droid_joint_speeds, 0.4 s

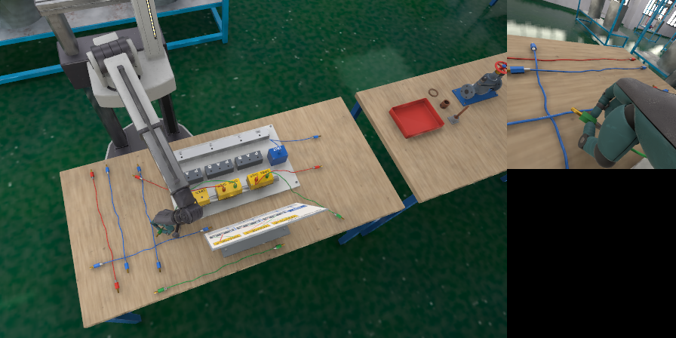R joints -10 74 236 144 99 -26, 701 -24 832, 21 -26 -94, -71 -70 3, 0, tips 19 36 104, 19 59 104, 7 33 73, -8 29 67, -17 30 59. Torso joints 708. Base. Camera 1155 91 2276, -38 23 -90, 35 93 9

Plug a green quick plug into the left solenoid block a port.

[-0.08, 0.16, -0.052, -0.08, -0.10, -0.20, 1.00, 0.000, 0.000, 0.000, 0.000, 0.000, 0.000, 0.000, 0.000, 0.000, -0.002, -0.001, -0.004, 0.000, 0.000, 0.000, 0.000, 0.000, 0.000, 0.000]
